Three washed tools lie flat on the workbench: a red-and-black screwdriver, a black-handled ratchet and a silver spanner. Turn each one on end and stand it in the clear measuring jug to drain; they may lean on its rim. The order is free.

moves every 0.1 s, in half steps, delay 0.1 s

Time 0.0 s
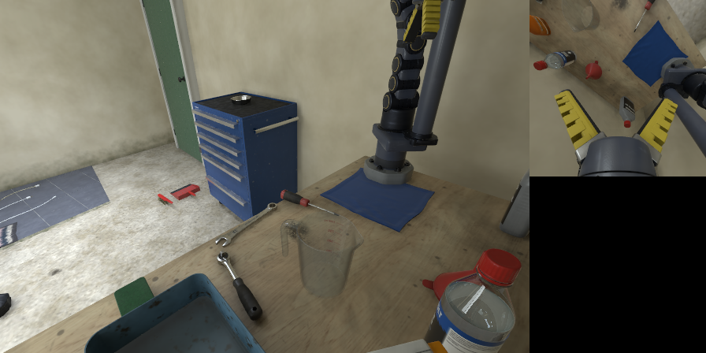C528 R573507392488599493522509597088e585456444

hold
R492502501
R479504502501498502491
R459512499499496507500
R435522494499490513484
R412536486498484522500
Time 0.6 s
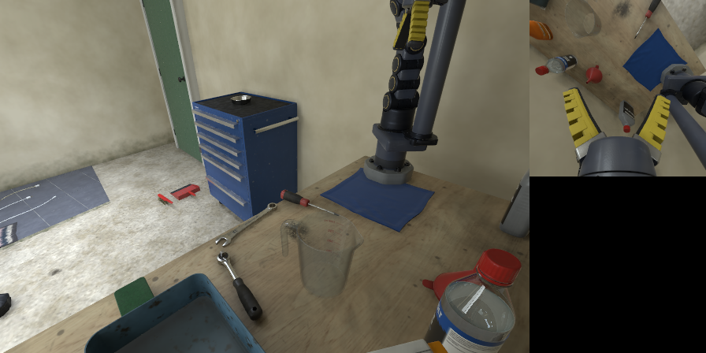C528 R567509392485599493519510598076e584456444

R396548477497478531483
R389556471497474536500
R388562468499472535485
R389566465500472532500
R391568464499472529486
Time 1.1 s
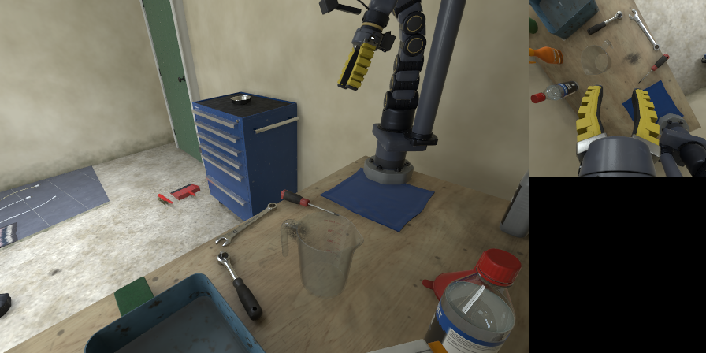C528 R541522386463592486497513599042e575464438

R393574463500472526500
R392576462499474524488
R394578461498476522500
R398582461497476520493
R403584462497474519500
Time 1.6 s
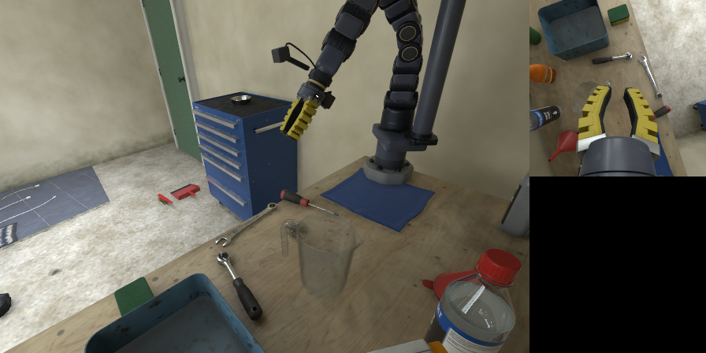C528 R512542376447581475470510595020e561478426

R403586462497474519500
R428564471497480514500
R469530487
R492504497e498500490
Re504490488
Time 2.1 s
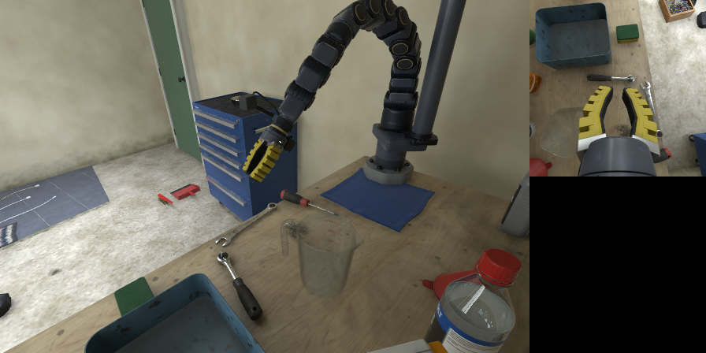C528 R492560368444574464452506588016e547495418

R498500501
Re504496490
hold
Re507496491
R500500500
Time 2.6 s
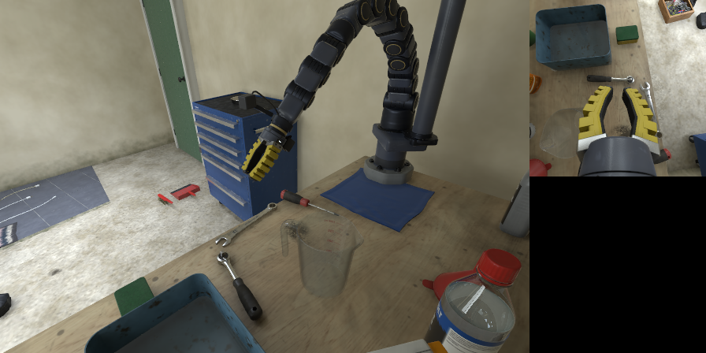C528 R492560368443574464452507588016e548493415

hold
Re507498491
hold
hold
Re508500493
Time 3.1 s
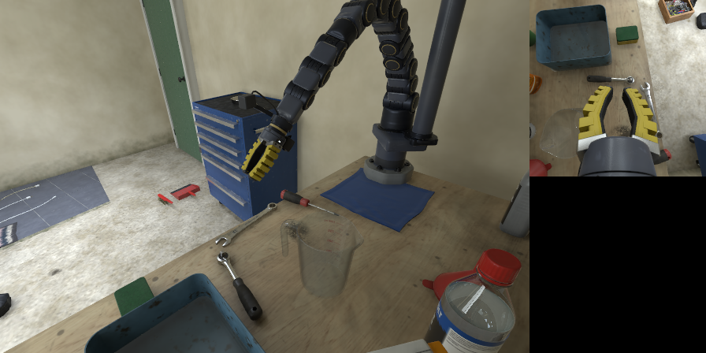C528 R492560368443574463452507588016e550493413

hold
R499500503
hold
Re511504491
hold
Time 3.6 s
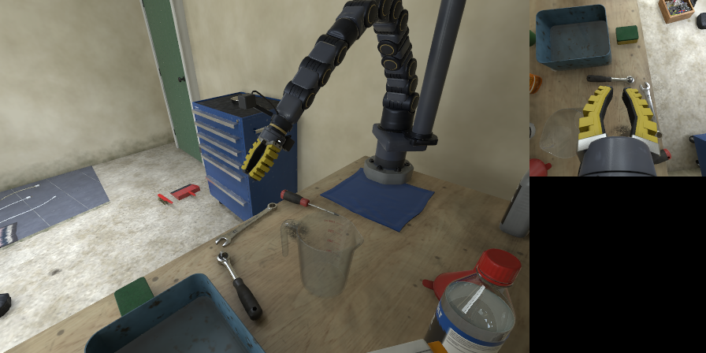C528 R492560368444574463452507588016e550493413

hold
R500500500500502500500
Re510506494
hold
hold
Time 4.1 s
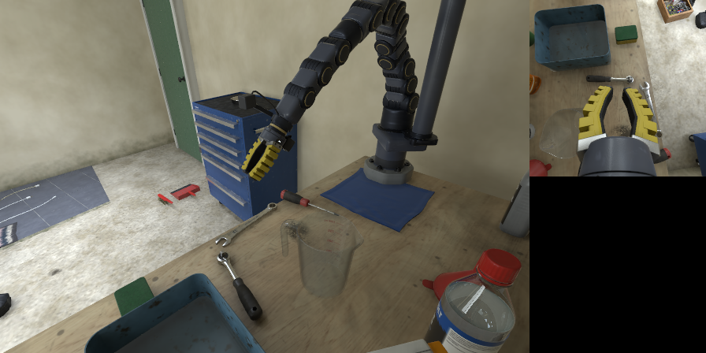C528 R492560368443574464453507588016e553494411

Re507506497
hold
Re507510497
R498500501
R498500501501500502500e508512499
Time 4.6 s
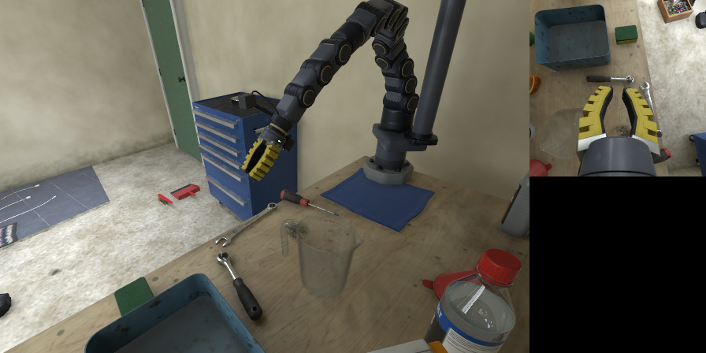C528 R492560368443574464453507588016e555496410

Re511516500
R493510499500498500497
R467538487500490504500e461550511
R444566477499482509500e429582522
R436582474497478510500e410590528
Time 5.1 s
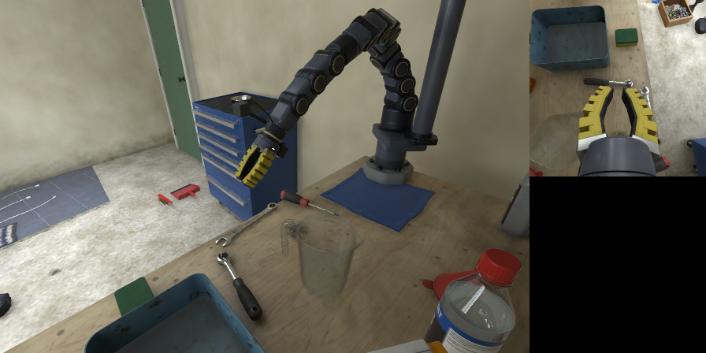C528 R487565366443572461449505586015e553502411

R434588470495478509500e405592521
R435594472494478507500e409602519
R443596476494480507500e422614521
R453596484496486506500e441618519
R468586491498490505500e462608518
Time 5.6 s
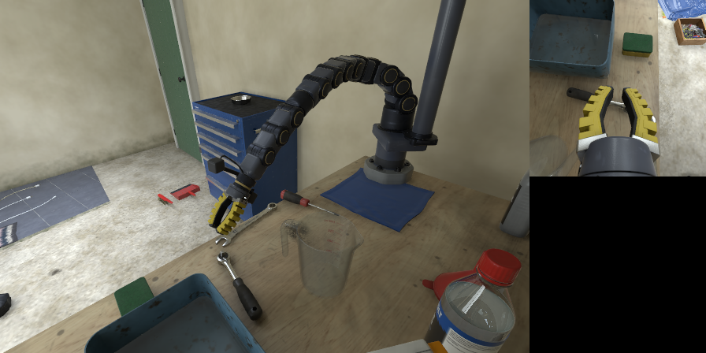C528 R471589359447567448433505574015e529529416

R481570495e478594515
R488546498499498503500e489566511
R496530500e496538506
R500516500
R500504500
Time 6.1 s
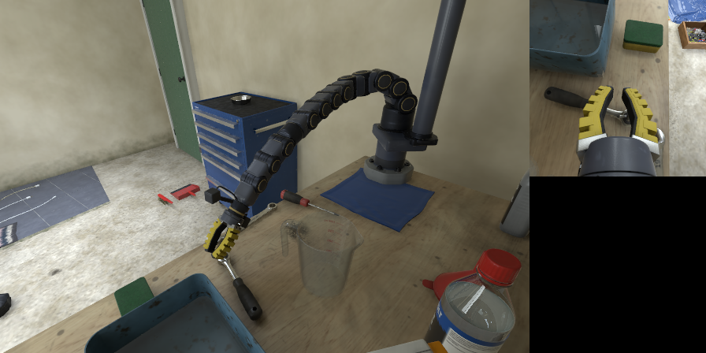C528 R468603358448566446431504572015e524550419

hold
hold
R500510500
R500520500496500501500
R503536501491502504500
R501550502486506503500
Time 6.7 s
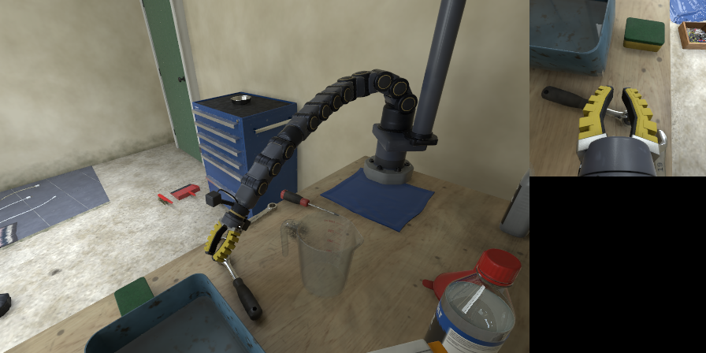C528 R468605358447565445431505572015e523552419

R503552501484506504500
R502546499484506504500
R502534499490502502500
R501522502496500501500
R507522508e504500488
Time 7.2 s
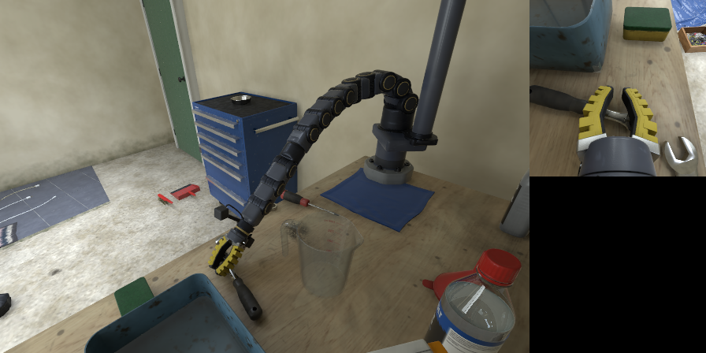C528 R468616358443556440433511574014e524558416

R517520510
R529520519
R541522527
R544526530
R536522520499502496500
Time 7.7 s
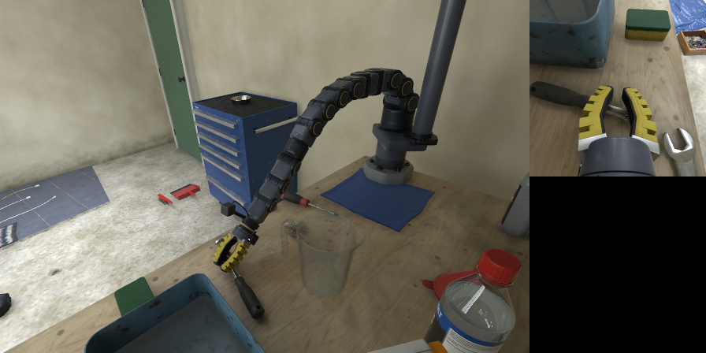C528 R472616361442555440433510573015e526551412

R530524516
R526526516500502494504
R519516514
R500500500500500500500
hold
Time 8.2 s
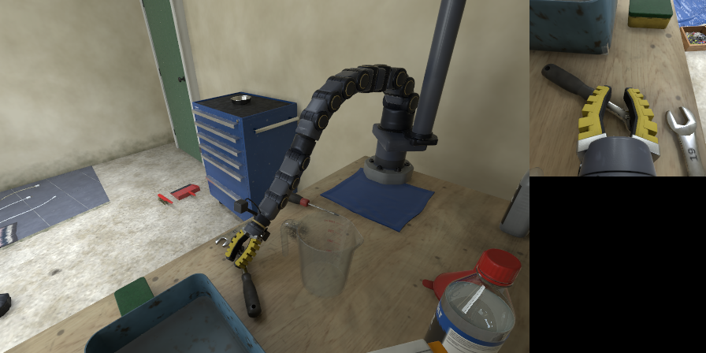C528 R478616364442556441433510574021e528548411

hold
hold
hold
R497492497503496501500
R491488495505492502495
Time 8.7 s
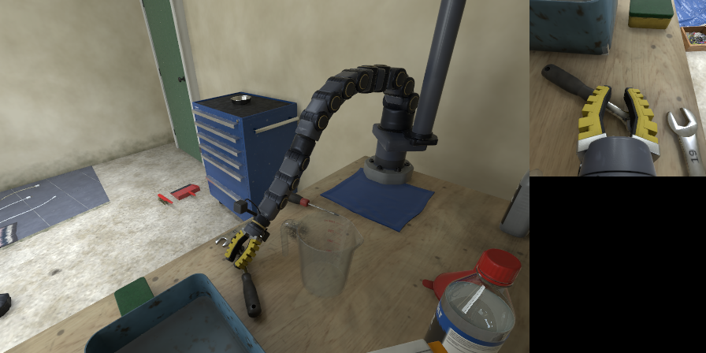C528 R477616363442556440433510574021e528548411

R485492491509482505500
R481498490513476506494
R482502488511476506500e478524526
R482506488509480507500e484522509
R483512490509484505500
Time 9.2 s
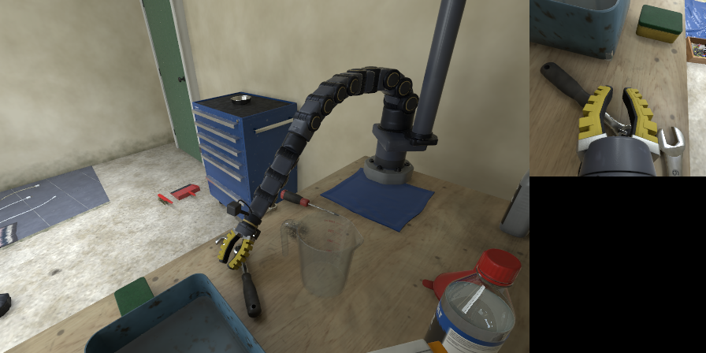C528 R474615360450558436422501562017e524550416

R488518492506488504500
R493520494
R504516499
R514508507
R525502514
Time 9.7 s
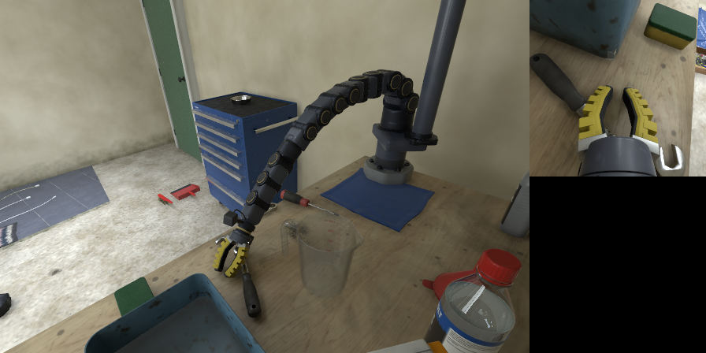C528 R471619359454560434417496555017e522556415

R536504520e509484522
R536504520502498499500e513484516
R525502514e511488511
R514492507e509486505
R506480504500500500504
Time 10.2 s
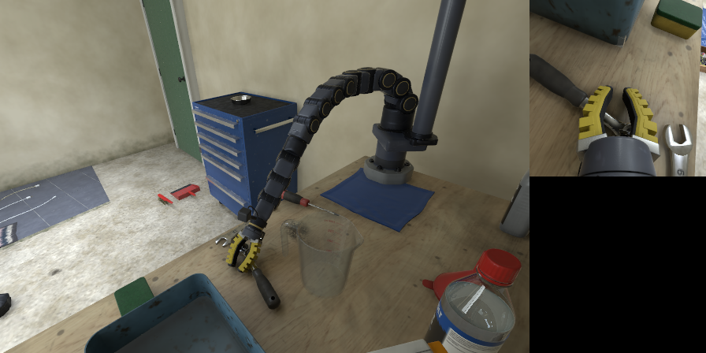C528 R479619363454560434416496555016e525553420

R500468504501492502500
R503466507503480501500
R505464513504472500522
R511468517508466499500
R516476517511464496500
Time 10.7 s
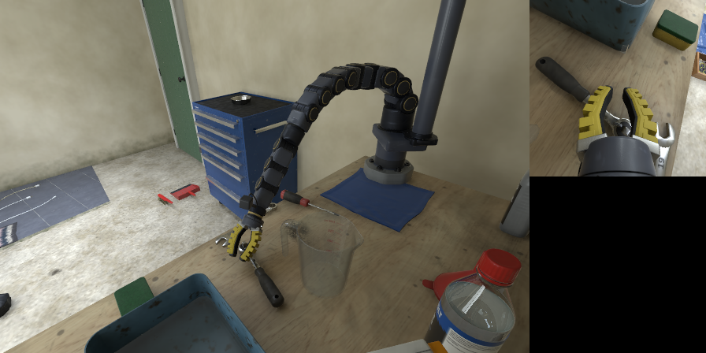C528 R480612365462561430410494544017e523544421

R518484523515462494522
R520488529520460490500
R522494534522462489500
R521500537520470490500
R518504534512482493500
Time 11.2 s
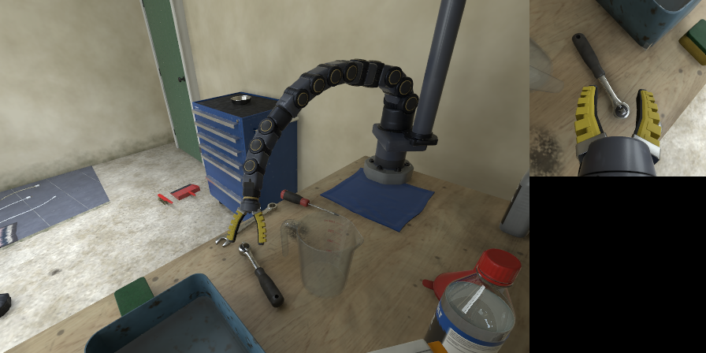C528 R485607371491572431401497510053e518536426

R515502522505490496500
R509502511502496499500
R504502505
hold
hold
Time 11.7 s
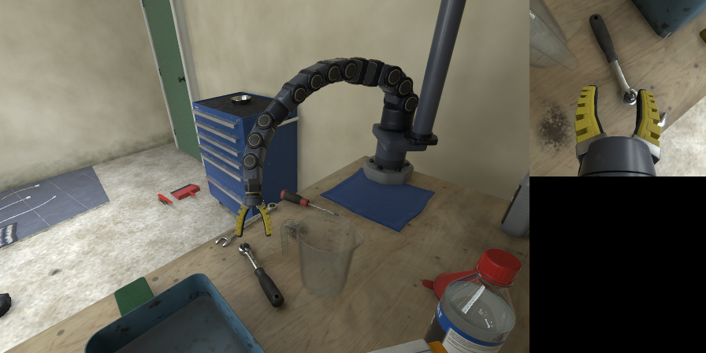C528 R488607377500576435400500501053e517534429

R490500497502498499500
R481502497504494500503
R479510496507486501500
R480514493509478501500
R480518493512476502500e487550479
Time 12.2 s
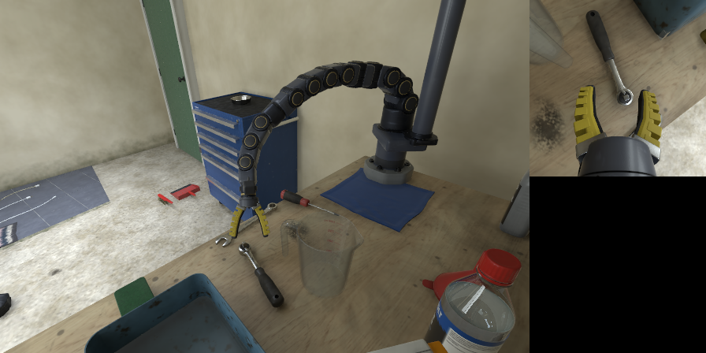C528 R485608376503578438400500495058e515538429

R484526498512480502500e495556476
R490542502509486501500e500566485
R496542500504492500500
R499532498
R500518500500500500496
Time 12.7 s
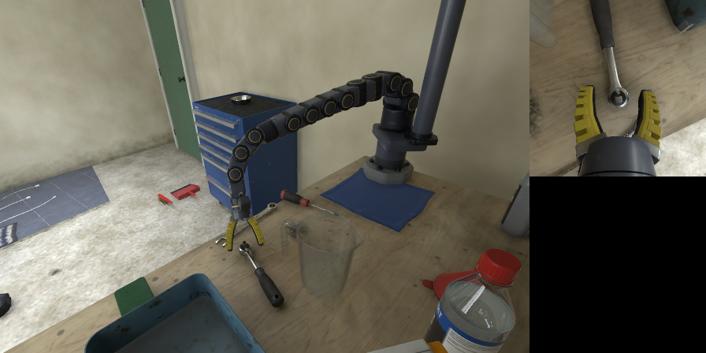C528 R482617376512584446402501479058e514554425

R505506502500498500500
R513500506500494500490
R521498509500486500500
R521498509499482503500
R520504507500488500500
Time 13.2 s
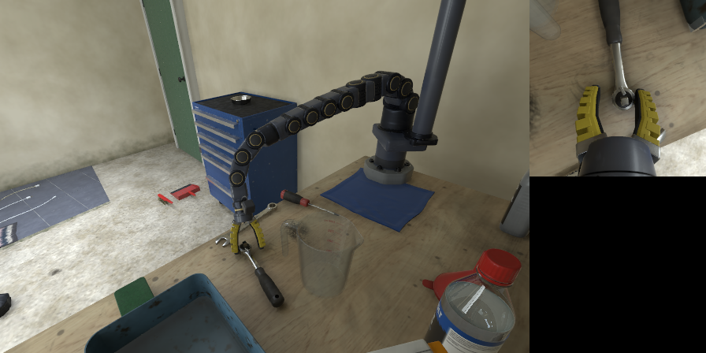C528 R484619377514584447403500474048e514553425

R512502504500494500472
hold
R501498502
hold
hold
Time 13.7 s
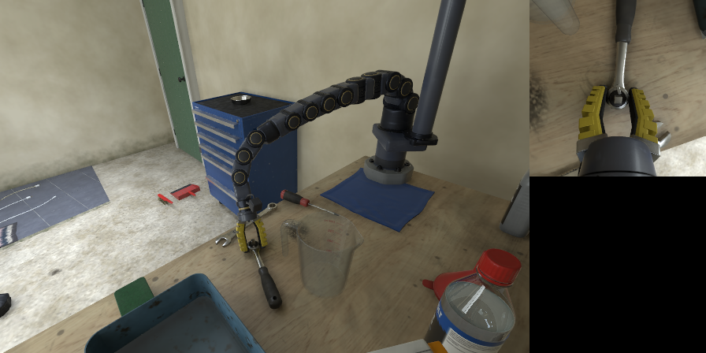C528 R487619378517584448405500468030e514551426

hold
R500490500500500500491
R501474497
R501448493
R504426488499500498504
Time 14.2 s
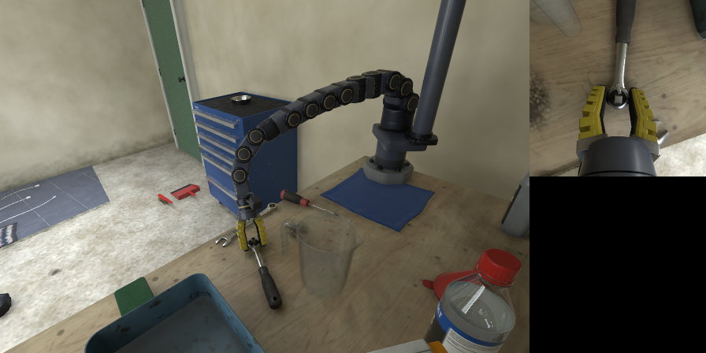C528 R487617378517584448405500468030e514549426

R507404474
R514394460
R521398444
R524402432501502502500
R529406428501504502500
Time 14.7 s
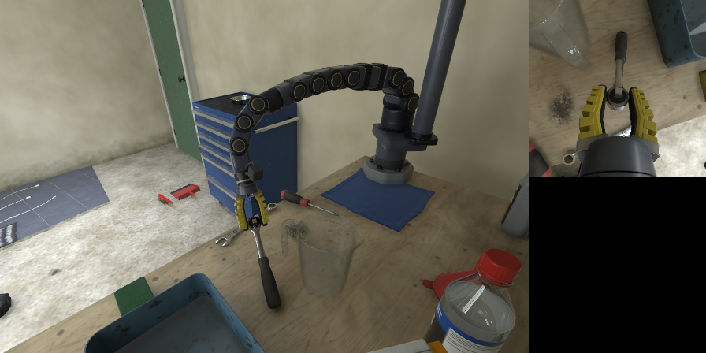C528 R490592369518583448405500468030e517530421

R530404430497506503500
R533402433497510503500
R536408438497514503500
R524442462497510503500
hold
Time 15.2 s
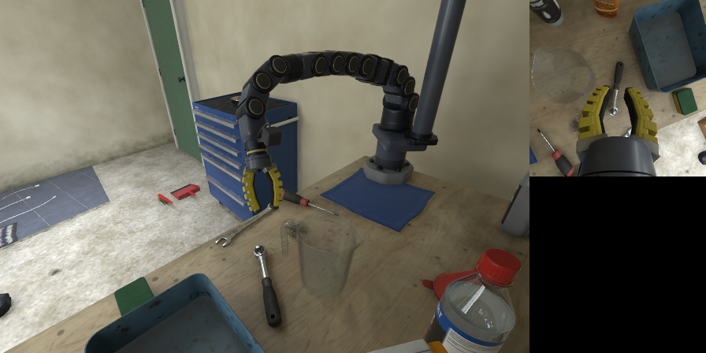C528 R498566351511583445403497475021e527514411

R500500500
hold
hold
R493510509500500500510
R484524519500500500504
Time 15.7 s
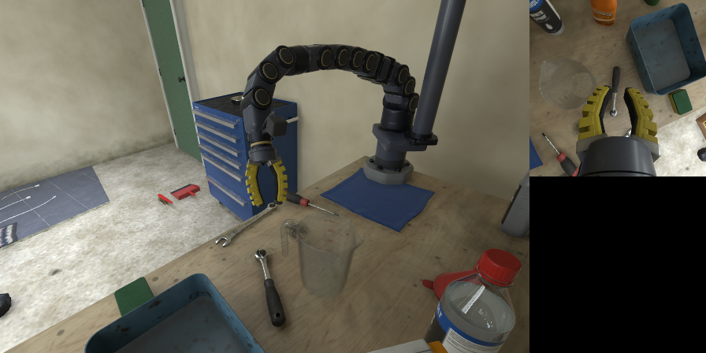C528 R499564349510583445403496477021e528512410

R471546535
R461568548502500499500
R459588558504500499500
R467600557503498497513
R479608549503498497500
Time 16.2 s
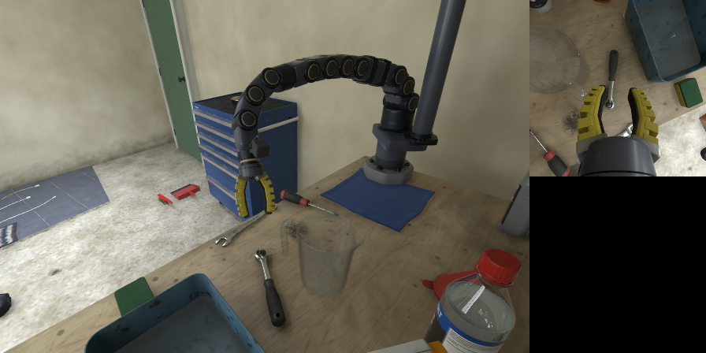C528 R491579359511584446403497477032e522521416

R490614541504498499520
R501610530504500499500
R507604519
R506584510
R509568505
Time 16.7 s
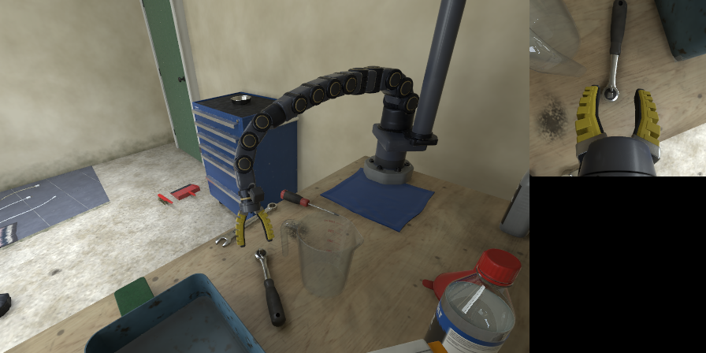C528 R489608369513585448403500476048e516541421

R505546502
R500526500501500502471e501520493
R498512501e501508493
hold
hold
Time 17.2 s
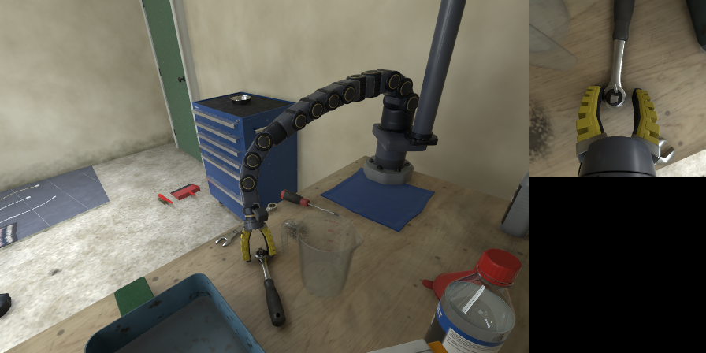C528 R491619370513585449403500476033e517549420

hold
hold
R497502510500502500500
R496502523500506500492
R498502538502522499500
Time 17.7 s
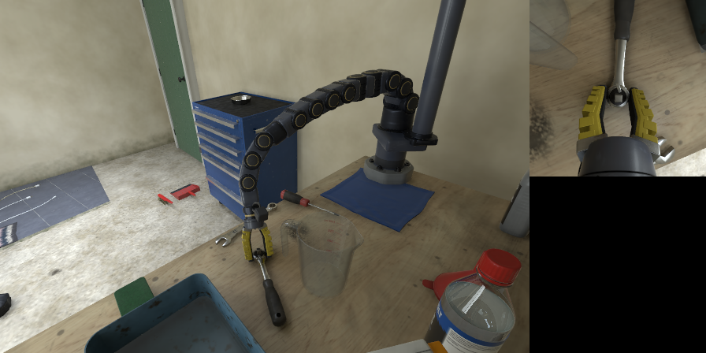C528 R490619370513585449403500476030e517549421

R503502546504538499500
R508502551502552499500
R515502552500558500500
R518502551500554500500
R520502544498544501504
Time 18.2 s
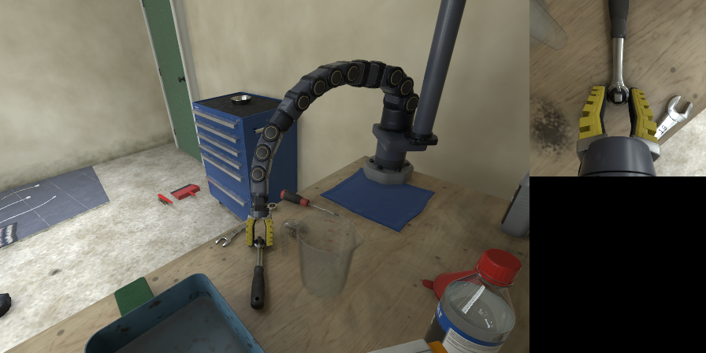C528 R491619382493585448401500513030e520537425

R520502533498530501500
R518502523500514500524e516492502
R509502511e510498498
Re508498493
Re505498485
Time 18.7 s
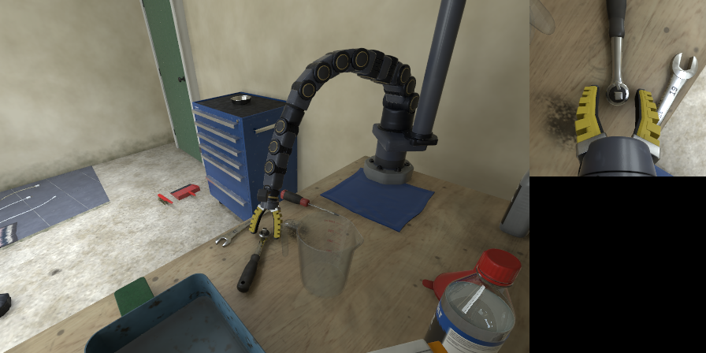C528 R494619390480585451407499536050e524533428

Re501494480
R499486498497500499500e503484480
R497468493497500499497e506470478
R485452467494500502500e507464465
R472446436491500504497e507472448
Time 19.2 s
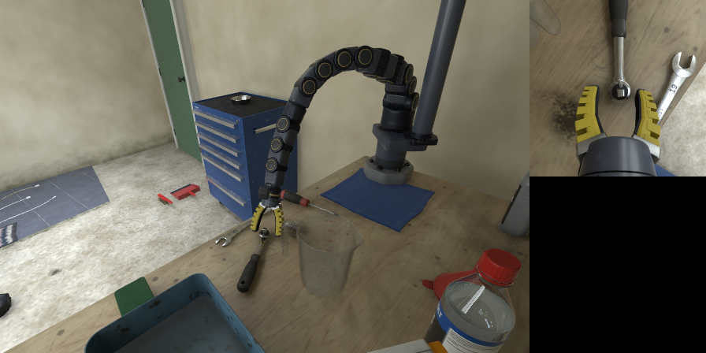C528 R495616390480585452407499537049e525531429

R463460407488500503500e500498440
R457482394488500503500e491528439
R459498398491502504500
R466510393490502502500
R478514403
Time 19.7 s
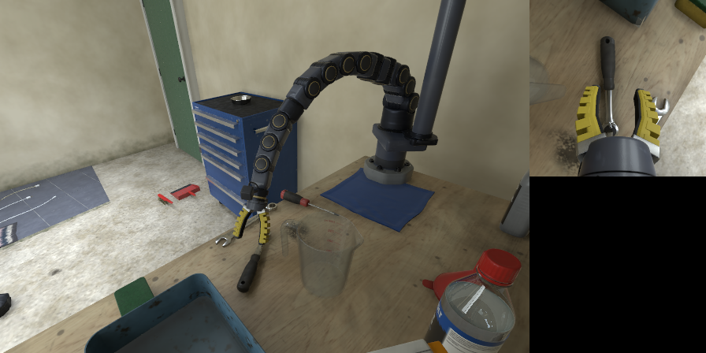C528 R485608371477581446407498537047e524531418

R486510450
R489504483
hold
hold
hold
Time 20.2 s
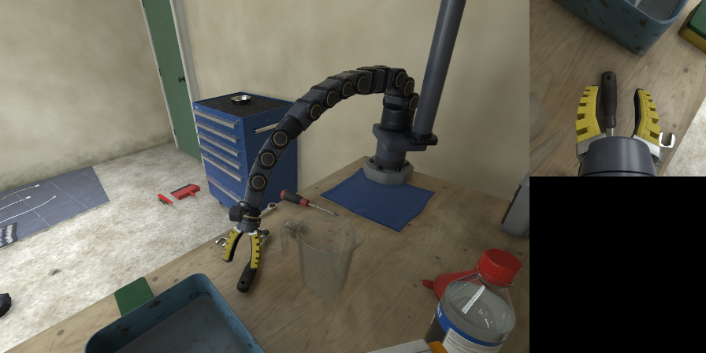C528 R482610357477579443407500538047e524541411

R501500491498496501500
R503502481498492501500
R504516473496486501500
R503530471493482503500
R503540481494488502500
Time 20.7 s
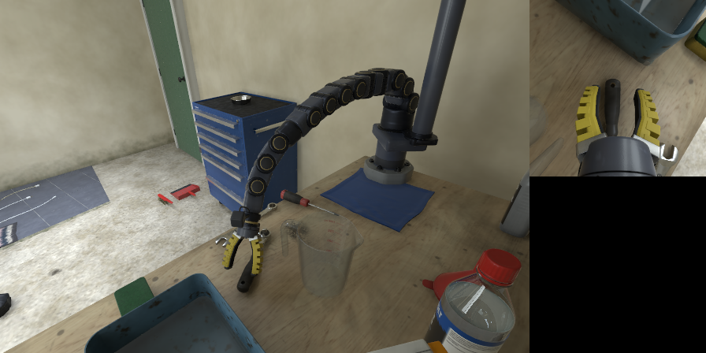C528 R483612352481578440405500530047e524545410

R503534490
R501528497
R499514498500500500500
R500508500
hold
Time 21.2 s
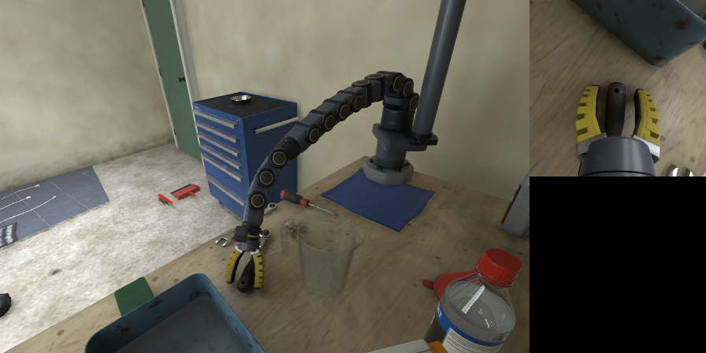C528 R483619350483576438404500527047e523555410

hold
R500500500500500500465
hold
hold
hold
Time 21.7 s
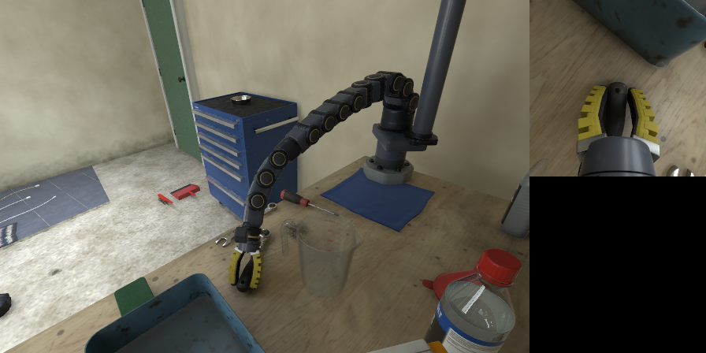C528 R483619350483576438404500527027e523556410

hold
hold
hold
hold
R500492500
R501476502
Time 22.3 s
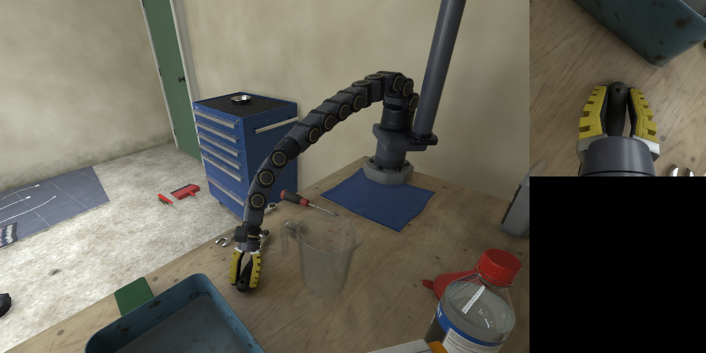C528 R483619350483576438404500527025e523555410

R500446506
R503420514
R509402529
R513392544
R517392564
